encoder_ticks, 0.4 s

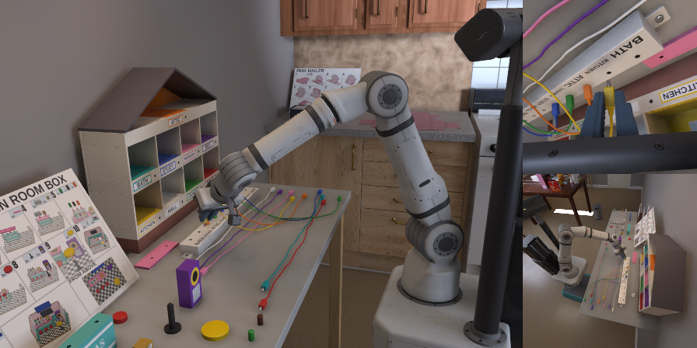R joints -34 18 103 -54 48 -79, 612 210 88, 63 -30 -72, 52 85 10, 11. Torso joints 318. Base. Camera -14 1152 562, 42 -86 -31, -90 -43 -3
1662,2254,3218,1435,2592,1155,11,318,0,0,2048

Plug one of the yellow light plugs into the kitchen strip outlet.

1668,2283,3260,1203,2572,1251,0,318,0,0,2048
